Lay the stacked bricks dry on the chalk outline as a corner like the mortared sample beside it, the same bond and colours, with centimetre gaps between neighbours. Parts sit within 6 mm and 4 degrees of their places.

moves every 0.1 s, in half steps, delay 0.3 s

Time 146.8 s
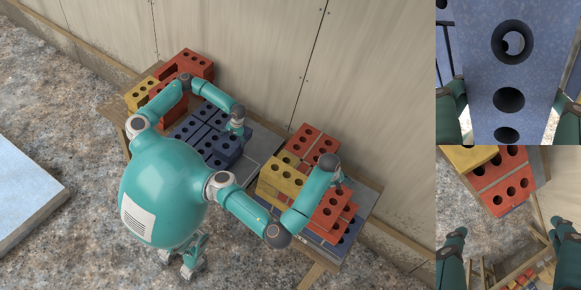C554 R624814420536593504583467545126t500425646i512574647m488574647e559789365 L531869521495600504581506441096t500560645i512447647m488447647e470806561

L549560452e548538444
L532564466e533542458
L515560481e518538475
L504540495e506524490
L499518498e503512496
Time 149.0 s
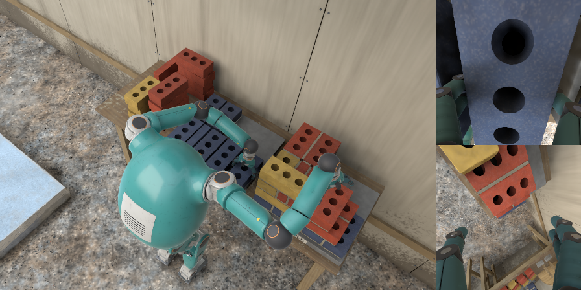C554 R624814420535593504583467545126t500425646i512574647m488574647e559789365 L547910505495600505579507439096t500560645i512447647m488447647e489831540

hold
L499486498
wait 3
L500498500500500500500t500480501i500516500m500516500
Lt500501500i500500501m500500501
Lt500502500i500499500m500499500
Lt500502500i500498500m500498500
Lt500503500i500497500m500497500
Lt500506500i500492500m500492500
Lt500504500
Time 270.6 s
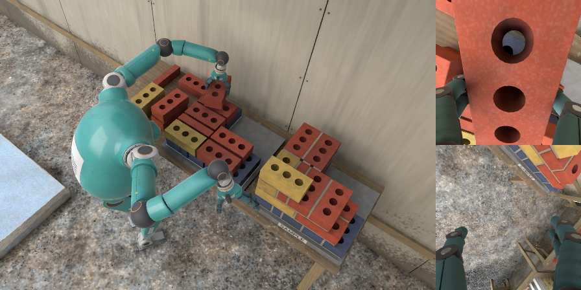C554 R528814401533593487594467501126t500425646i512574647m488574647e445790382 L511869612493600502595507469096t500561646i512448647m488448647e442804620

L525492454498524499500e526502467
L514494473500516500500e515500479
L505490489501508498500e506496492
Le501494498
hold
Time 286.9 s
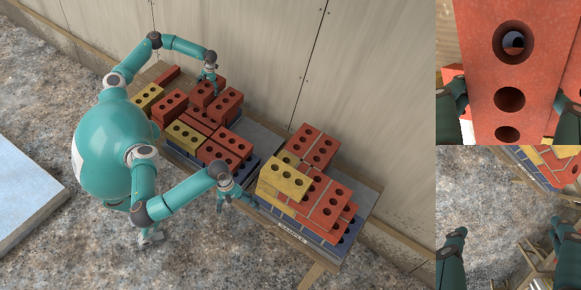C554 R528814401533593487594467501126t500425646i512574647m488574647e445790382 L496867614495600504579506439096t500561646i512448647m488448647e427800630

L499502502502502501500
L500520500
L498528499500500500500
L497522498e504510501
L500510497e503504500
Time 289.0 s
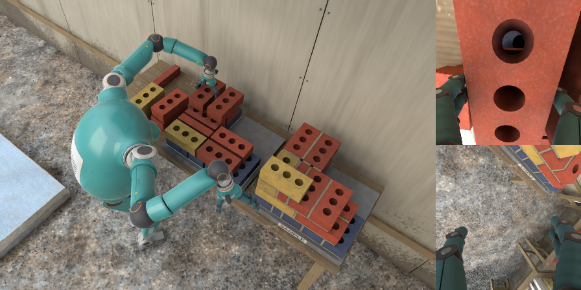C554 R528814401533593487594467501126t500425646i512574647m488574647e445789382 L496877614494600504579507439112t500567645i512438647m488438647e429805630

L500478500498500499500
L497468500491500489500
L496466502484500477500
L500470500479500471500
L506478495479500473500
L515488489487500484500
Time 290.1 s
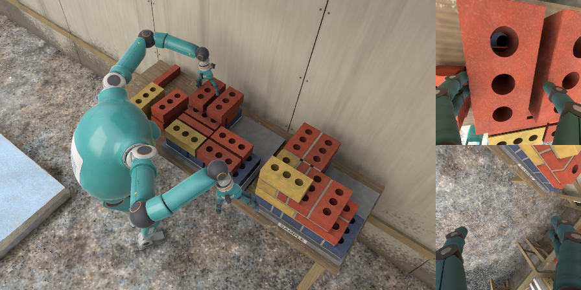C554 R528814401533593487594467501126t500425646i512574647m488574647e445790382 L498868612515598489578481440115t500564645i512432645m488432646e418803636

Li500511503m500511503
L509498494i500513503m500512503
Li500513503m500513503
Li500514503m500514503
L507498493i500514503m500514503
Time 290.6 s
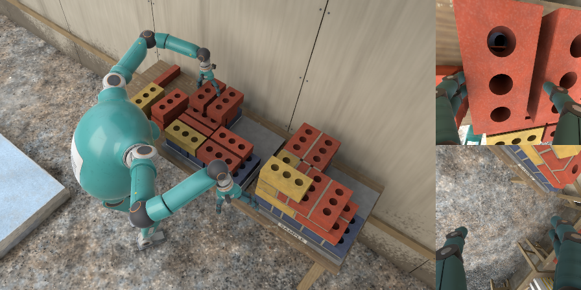C554 R528814401533593487594467501126t500425646i512574647m488574647e445790382 L499868612515598489578481440117t500565645i512431645m488431645e419803636

L509498491i500514503m500514503
Li500514503
L509498491m500513502
Lm500513502
Li500512502
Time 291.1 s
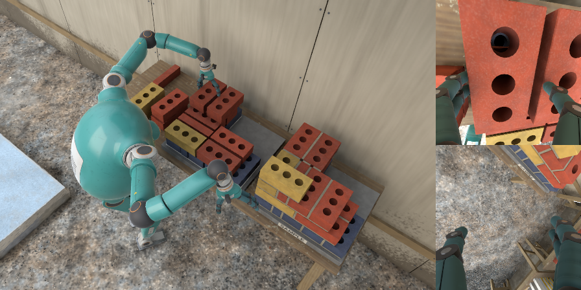C554 R527814401533593487594467501126t500425646i512574647m488574647e445790382 L499868612515598489578481440113t500565645i512435646m488435646e419803636

L497496500e494490501
L490496508
L490496508i500508501m500508501
Li500504500m500504500
Li500501500m500501500
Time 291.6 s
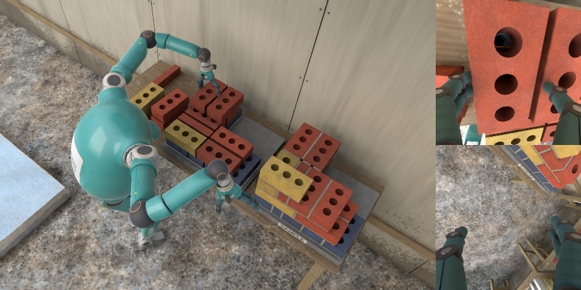C554 R528814401533593487594467501126t500425646i512574647m488574647e445790382 L499868612515598489578481440107t500564645i512440647m488440647e419803636

Li500498500m500498500
Li500496499m500496500
Li500495499m500495499
Li500494499m500494499
Li500494499m500495499
Lm500496499
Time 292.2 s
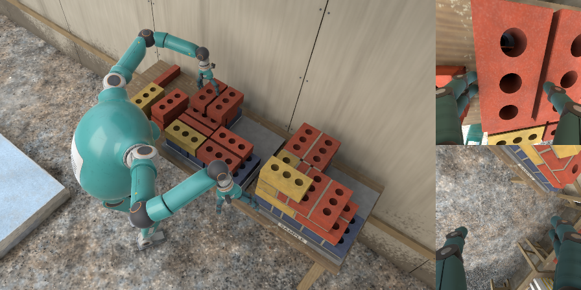C554 R528814400533593487594467501126t500425646i512574647m488574647e445790382 L498867612516598488577480440104t500564645i512443648m488443648e417802636

L500498500
L500492500
L500482500
L495472507
L487468515
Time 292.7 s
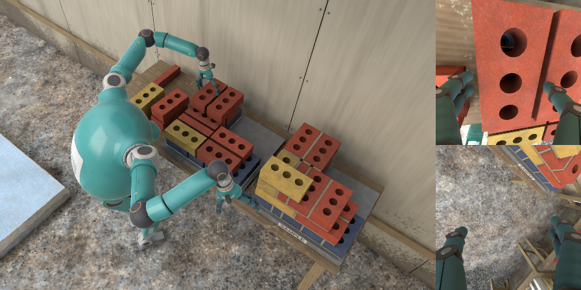C554 R528814401533593487594467501126t500425646i512574647m488574647e445790382 L498867612516598488577480440110t500564645i512437647m488437647e417802636

L470476533502500504500
L452490554505500506500
L441498571506500509500
L435500576508500510500
L432500577509500511500
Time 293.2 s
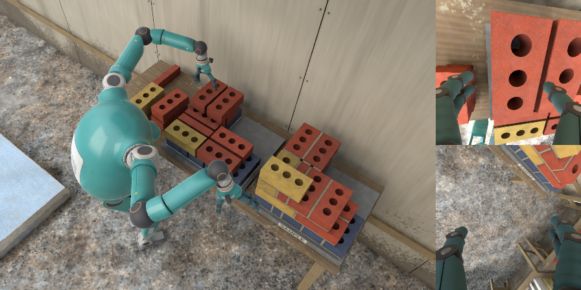C554 R528814400533593487594467501126t500425646i512574647m488574647e445790382 L493861618514598490578483440110t500564645i512437647m488437646e413800637

L432502577508500513500
L435504576506500512500e455492508
L433508578508500510500
L435518576
L434536574503500502500
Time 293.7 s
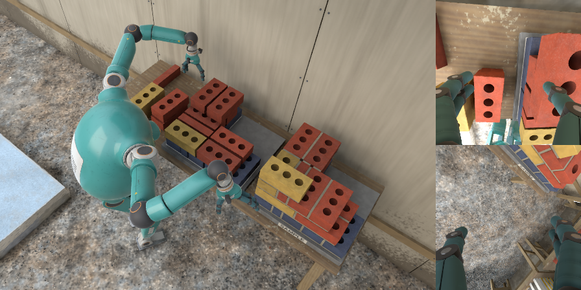C554 R528814400533593487594467501126t500425646i512574647m488574647e445790382 L475861639504600496579495439110t500564645i512437647m488437646e399799641

L439550570502500501500
L444558566
L445562564
L445564562
L445564562
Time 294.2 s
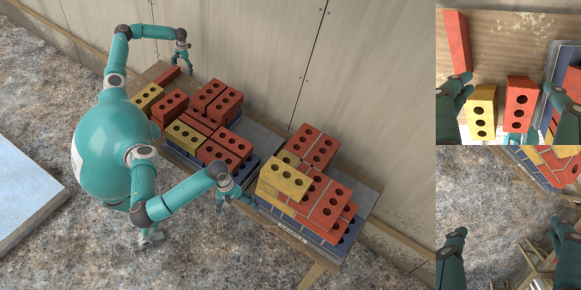C554 R528814401533593487594467501126t500425646i512574647m488574647e445790382 L457870659500600499579499439110t500564645i512437647m488437646e386800643

L444564563
L445564564
L445564564e499516504
L447558563e502516501
L449548559
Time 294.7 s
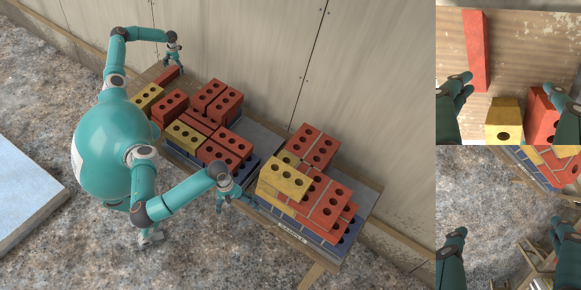C554 R528814401533593487594467501126t500425646i512574647m488574647e445790382 L442888676500600499579499439110t500564645i512437647m488437646e380805643

L459534545502500501500
L477516526
L490508510
hold
hold
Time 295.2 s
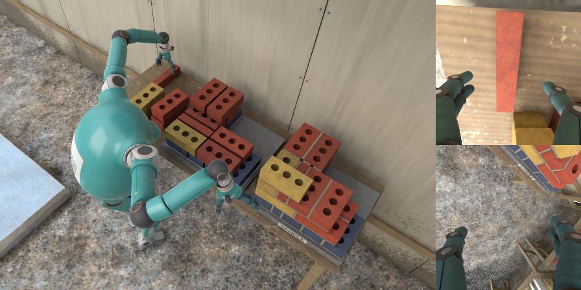C554 R528814401533593487594467501126t500425646i512574647m488574647e445790382 L429901691500600499579500439110t500564645i512437647m488437646e381810644

L500500500
hold
hold
L502502501
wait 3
L500502500t500492500i500506500m500506500
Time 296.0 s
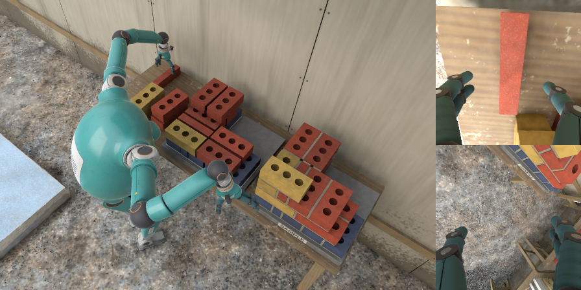C554 R528814401533593487594467501126t500425646i512574647m488574647e445790382 L429901692500600500579500439110t500564645i512437647m488437646e381811644

L500506500t500486500i500512500m500512500
L500508500i500512500m500512500
L500508500i500512500m500512500
L500506500t500496500i500512500m500512500
L500506500t500497500i500511500m500511500
L502506501500502500500t500495500i500505500m500505500
L503506500t500493500i500504500m500504500
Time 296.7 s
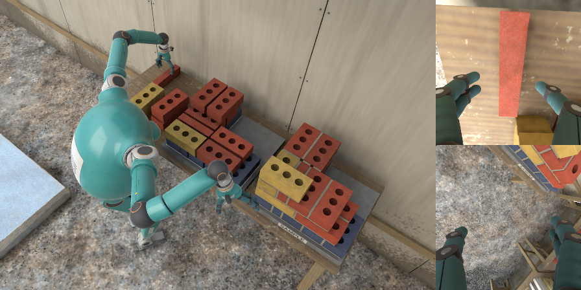C554 R528814401533593487594467501126t500425646i512574647m488574647e445790382 L429903692500600500579500439085t500551645i512449647m488449646e382812644

L501506498t500500501i500503500m500503500
L500508500t500490500i500512499m500512499
L500508500t500497500i500501500m500501500
L500508500
L501506498t500500499
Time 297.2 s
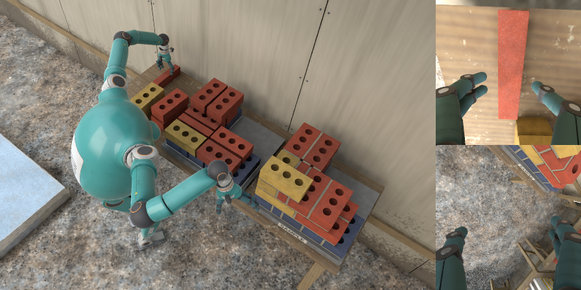C554 R528814401533593487594467501126t500425646i512574647m488574647e445790382 L429905692500600500578500438069t500545646i512459647m488459646e382813645

L501506498
L500510500t500499500
L500518500
L500530500
L500540500
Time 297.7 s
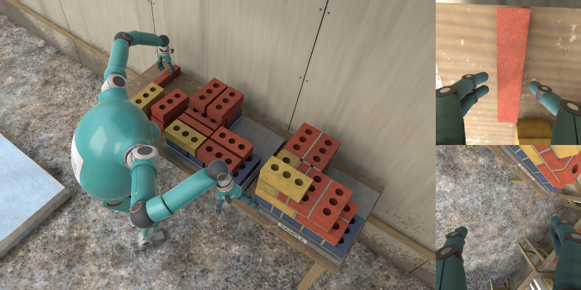C554 R528814401533593487594467501126t500425646i512574647m488574647e445790382 L429907692500600500578500438064t500542645i512461647m488461646e383814645

L500536500
L500522500
hold
hold
hold
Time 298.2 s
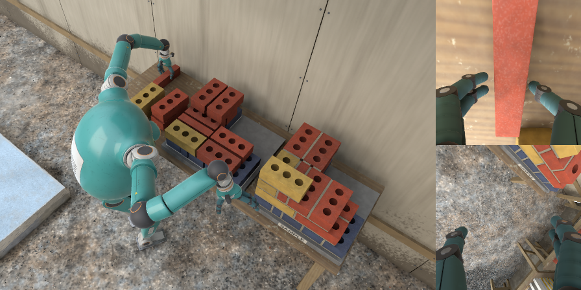C554 R528814401533593487594467501126t500425646i512574647m488574647e445790382 L429915692500600499578500438063t500541645i512461647m488461646e386818645

Lt500495500i500505500m500505500
hold
Lt500495500i500505500m500505500
Lt500495500i500505500m500505500
Lt500495500i500505500m500505500
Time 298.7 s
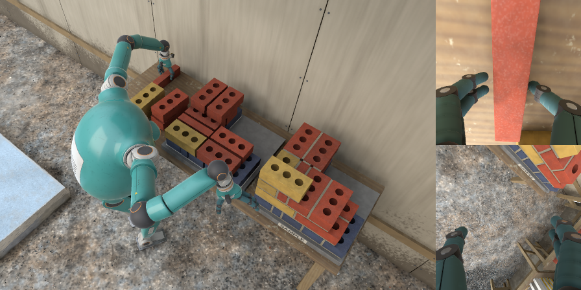C554 R528814401533593487594467501126t500425646i512574647m488574647e445790382 L429916692500600499578500438060t500539645i512462647m488462646e386819645

Lt500495500i500505500m500505500
Lt500499500i500505500m500505500
Lt500501500i500505500m500505500
Lt500501500i500505500m500505500
Li500505500m500505500
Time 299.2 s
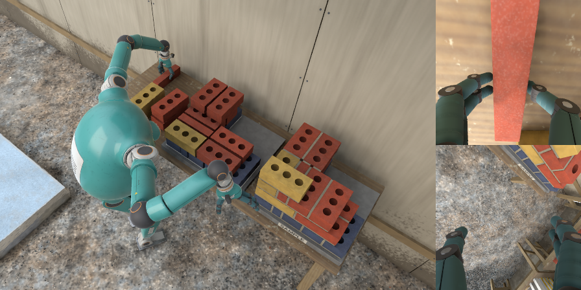C554 R528814400533593487594467501126t500425646i512574647m488574647e445790382 L429916692500600499578500438047t500533646i512469647m488469647e386819645

Lt500499500i500501500m500501500
Lt500486497i500509498m500508498
Lt500474492i500518494m500517494
Lt500465487i500525491m500525491
L500498500t500467487
L500492500t500467487i500526491m500526491
L499486502i500527490
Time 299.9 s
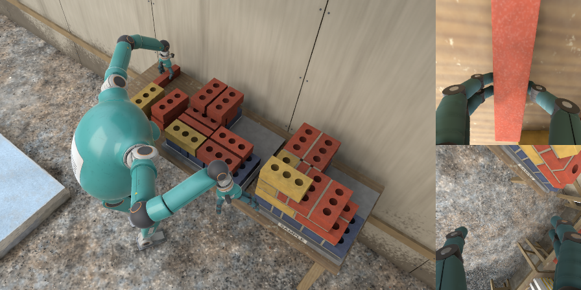C554 R528814401533593487594467501126t500425646i512574647m488574647e445790382 L429916692500600499579500438041t500532645i512474647m488474646e386819645

L499478502501500498500
L502464501
L503450500
L501426498
L500410500
L505402493
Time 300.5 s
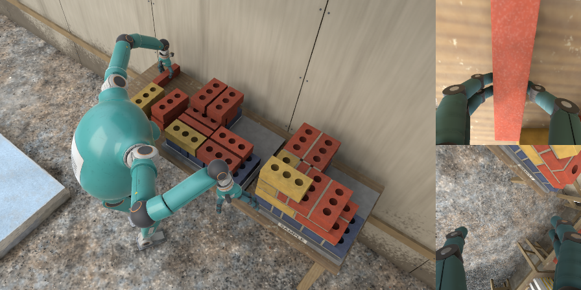C554 R528813401533593487594467501126t500425646i512574647m488574647e445790382 L429913692500600500578500438040t500531645i512474647m488474646e384817645

L512402479
L524404463
L534412444
L542418429e489466492
L544420426
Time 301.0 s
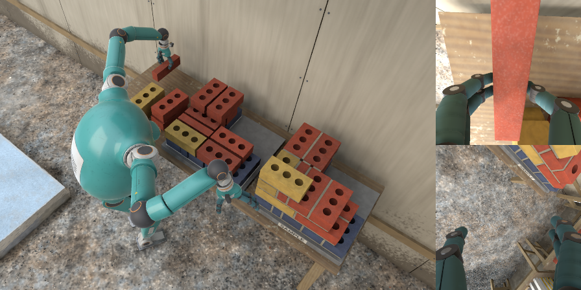C554 R528813401533593487594467501126t500425646i512574647m488574647e445790382 L430891690500600500578500438040t500531645i512474647m488474646e377807643

L544420423
L542424422497500500500
L541422424
L541422424
L541428417
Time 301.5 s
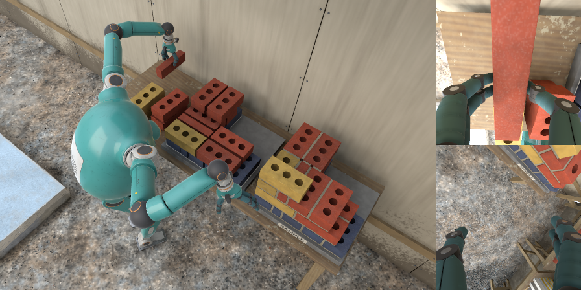C554 R528814401533593487594467501126t500425646i512574647m488574647e445790382 L441870672500600501578500438040t500531645i512474647m488474647e374799641

L542436412
L542450408
L543468403
L543484400e546488498
L543490396e554488496
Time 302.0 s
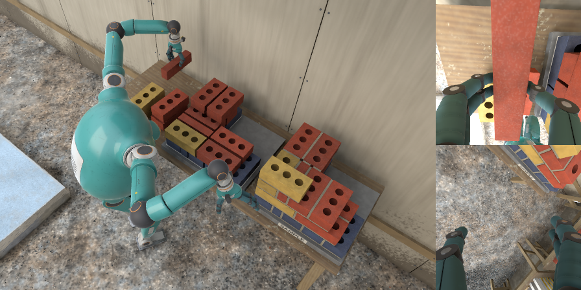C554 R528814401533593487594467501126t500425646i512574647m488574647e445790382 L452852650500600500579500438040t500531645i512474647m488474646e378796641

L540492397e557492496
L538494397e561496494
L536494396e566494490
L533494396e570490483
L532490395500498500500e574486478
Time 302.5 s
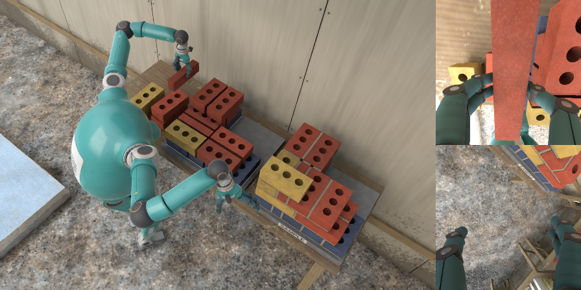C554 R528814401533593487594467501126t500425646i512574647m488574647e445790382 L463849623500600500578500438040t500531645i512474647m488474646e391794641

L530494394e579490474
L530492394e575488469
L527494395e579488460
L526492393e579486453
L524494392e576490451
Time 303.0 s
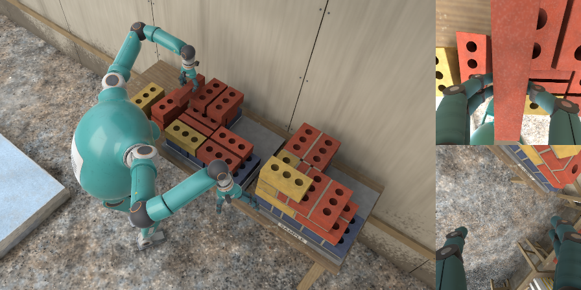C554 R528814401533593487594467501126t500425646i512574647m488574647e445790382 L473849595500600501579501439040t500531645i512474647m488474646e411792636

L520502394e572490445
L518506401
L513512426
L506510456
L504504481
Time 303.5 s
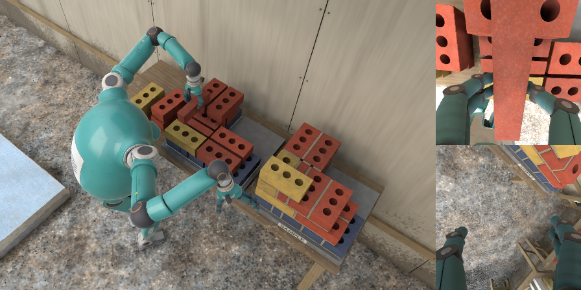C554 R528814401533593487594467501126t500425646i512574647m488574647e445790382 L480850566500600501579500439040t500531645i512474647m488474646e433789623

hold
hold
hold
L498492499
hold
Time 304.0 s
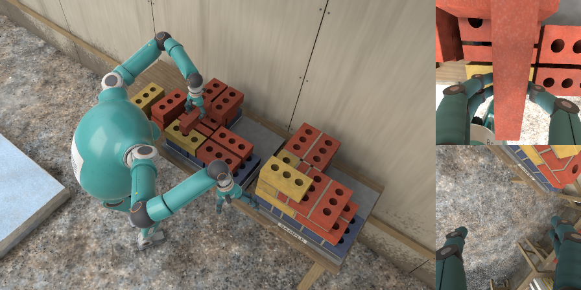C554 R528814401533593487594467501126t500425646i512574647m488574647e445790382 L482854554500600500579500439040t500531645i512474647m488474646e441790616

hold
L499500502499500502500
L499510502
L499524502500500503500
L500534500
L500542500
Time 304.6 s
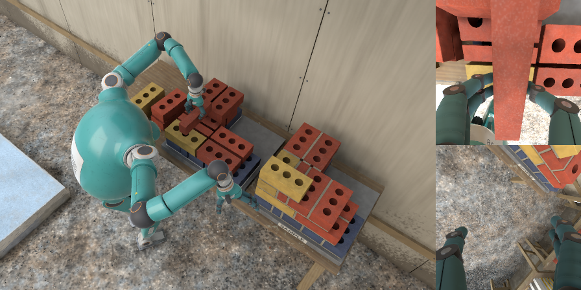C554 R528814401533593487594467501126t500425646i512574647m488574647e445790382 L482855555499600500579501439040t500531645i512474647m488474646e441790616

L500542500
L498542499
L498538499
L498528499e503510500
L500514500e500502500
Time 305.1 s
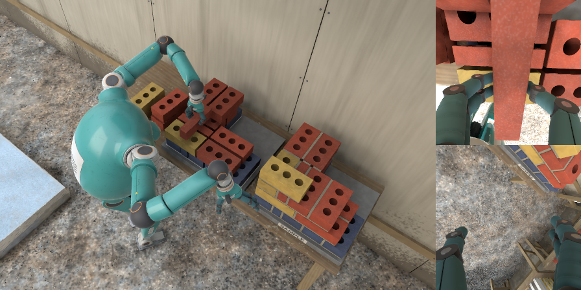C554 R528814401533593487594467501126t500425646i512574647m488574647e445790382 L482867555498600500579501439040t500531645i512474647m488474647e443797616

L500502500e500502500
Le499500502
hold
hold
L500502500t500483495i500514496m500514496
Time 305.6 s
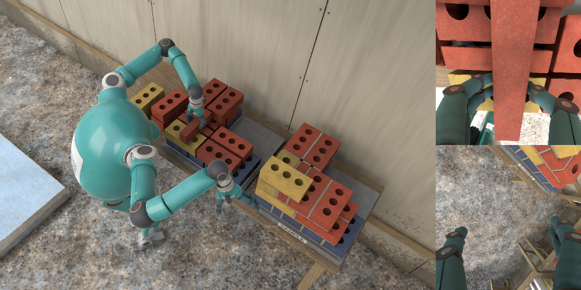C554 R528814401533593487594467501126t500425646i512574647m488574647e445790382 L482873555498600500579501439040t500531645i512474647m488474647e444800616

Lt500501500i500501500m500501500
Lt500502500i500499500m500499500
Lt500503500i500498500m500497500
Lt500503500i500497500m500497500
Lt500507500i500490500m500490500
Lt500515501i500482500m500482500
Lt500522501i500476500m500476500
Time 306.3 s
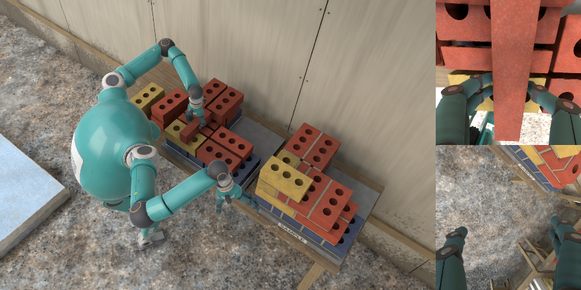C554 R528814401533593487594467501126t500425646i512574647m488574647e445789382 L482873555498600500579501439045t500534645i512472647m488472647e444800616

Lt500523501i500473500m500473500
Lt500523499i500476499m500476499
Lt500514499i500483499m500483499
Lt500508499
hold
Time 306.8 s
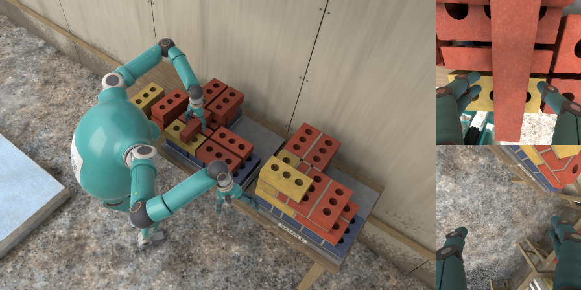C554 R528814401533593487594467501126t500425646i512574647m488574647e445790382 L482873555498600500579501439097t500558647i512444648m488444648e444800616

L500500500i500499500m500499500
hold
hold
hold
hold
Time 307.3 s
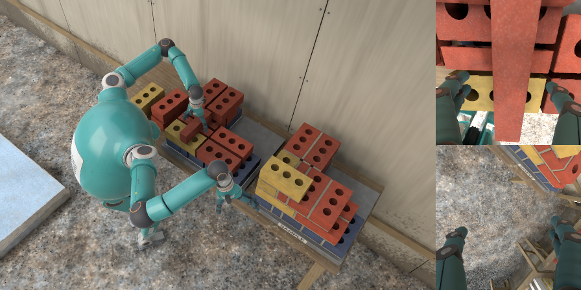C554 R528814401533593487594467501126t500425646i512574647m488574647e445790382 L482873555498600500579501439121t500569645i512432647m488432647e444800616

L500496500
L500492500500500497500
L500476500501500496500
L500456500
L500442500
L500440500
L498452499
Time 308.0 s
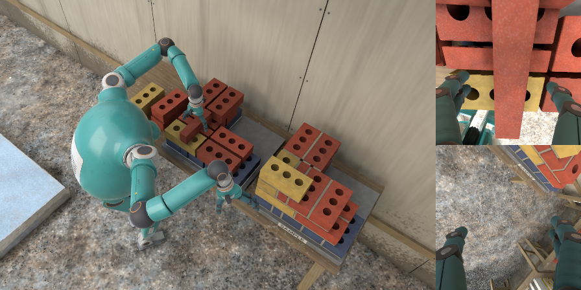C554 R528814401533593487594467501126t500425646i512574647m488574647e445790382 L482871555500600500579500439121t500570645i512432647m488432647e443799617

L501470498
L500486500
L500494500
hold
hold
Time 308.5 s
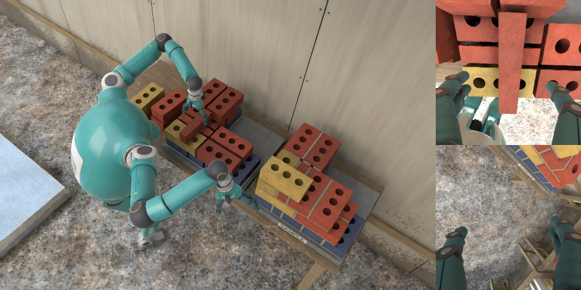C554 R528814401533593487594467501126t500425646i512574647m488574647e445790382 L482858555500600500579500439121t500570645i512432647m488432647e441793616

hold
B500499501
B500496505
B499491510
B499486515
B499482519
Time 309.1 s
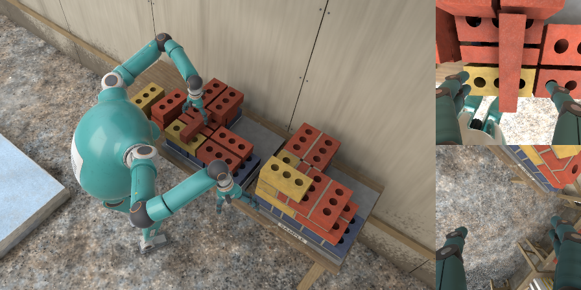C554 R528814401533593487594467501126t500425646i512574647m488574647e445790382 L482857555500600500579500439121t500570645i512432647m488432647e441792616

B499478524
B499475528
B499471531
B499468534
B498466537
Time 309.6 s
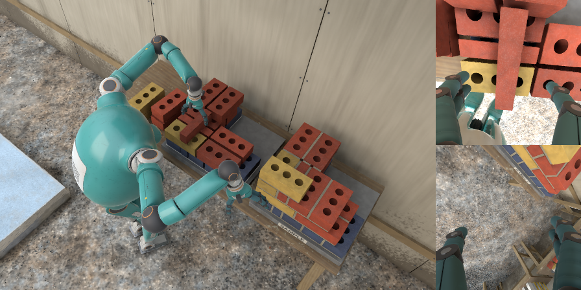C554 R539814402534593489594467508126t500425646i512574647m488574647e456790378 L482857552500600500583500445121t500570645i512432647m488432647e437792611

B498465539
B499464540
B499463540
B499463541
B499463540
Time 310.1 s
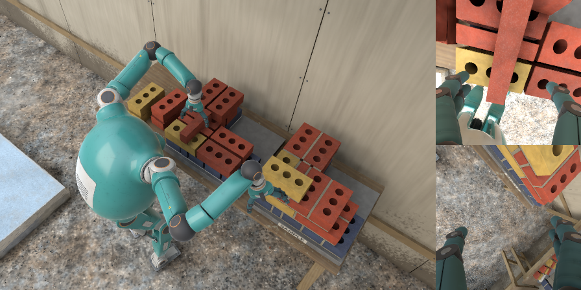C554 R559814406535593494592467521126t500425646i512574647m488574647e479790371 L482857547500600500590500457121t500570645i512432647m488432647e430792600

B499465538
B499467536
B499469533
B498472530
B498476527
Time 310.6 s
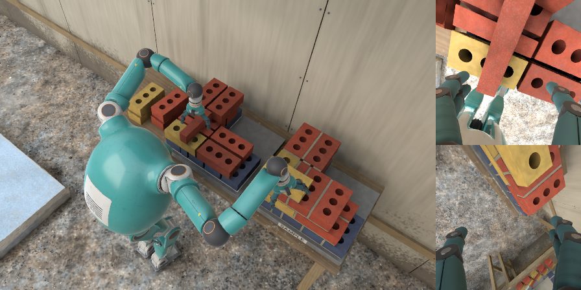C554 R580814413536593499588467534126t500425646i512574647m488574647e507790367 L483857541500600501596500471121t500570645i512432647m488432647e423792586

B499480523
B500484518
B500488513
B499492508
hold
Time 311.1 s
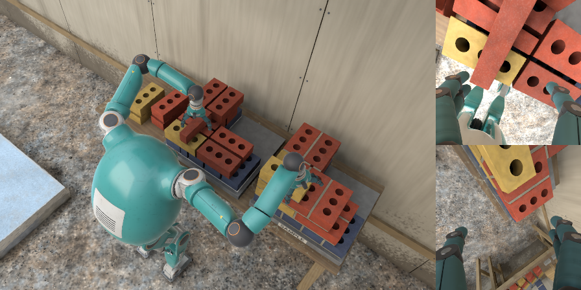C554 R594814421536593503584467543126t500425646i512574647m488574647e527790367 L484857538500600501598500481121t500570645i512432647m488432647e420792575

hold
hold
hold
hold
hold
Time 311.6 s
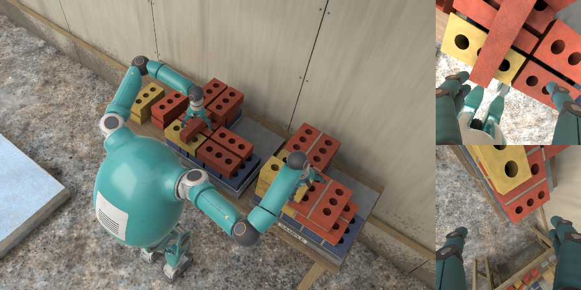C554 R596814422536593504583467545126t500425646i512574647m488574647e532790367 L484857537500600501599500483121t500570645i512432647m488432647e419792573

hold
hold
L495500507
L487500514500502500500
L470500533501506502500
L453500553501508502500
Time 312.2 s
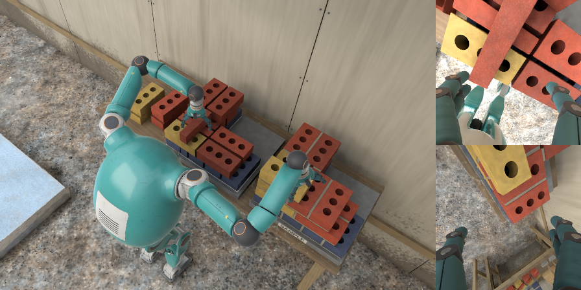C554 R596814422536593504583467545126t500425646i512574647m488574647e532790367 L484857537500600500599500483121t500570645i512432647m488432647e419792573

L441500569499510503500
L435500574500512504500
L433500575501512506500
L433502575501512506500e425500503
L432506578502512504500
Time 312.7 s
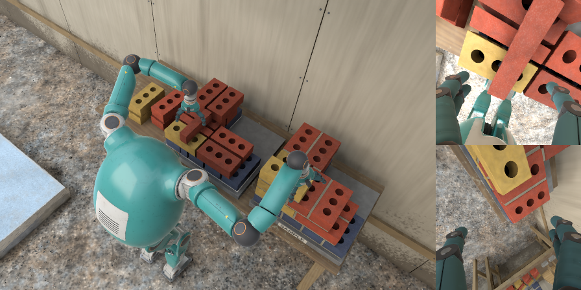C554 R597814422535593504583467545126t500425646i512574647m488574647e532790367 L474857548499600501597501477121t500570645i512432647m488432647e406794576

L432510578502510504500
L433516575502510504500
L433524575501512502500
L435532574500512500500
L436538573500510500500e444512488
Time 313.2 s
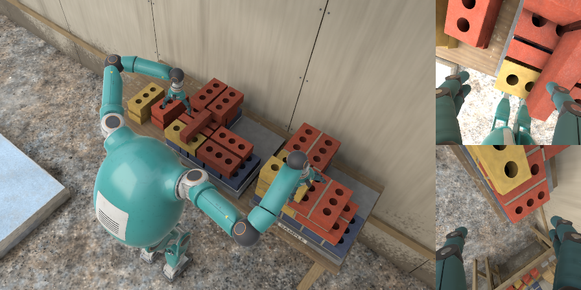C554 R597814422535593504583467545126t500425646i512574647m488574647e532790367 L455858569495600502594506467121t500570645i512432647m488432647e385796577

L438542572503510501500e455506487
L439544570503510501500
L438546568500510500500
L436548569500512500500
L436544573502512499500
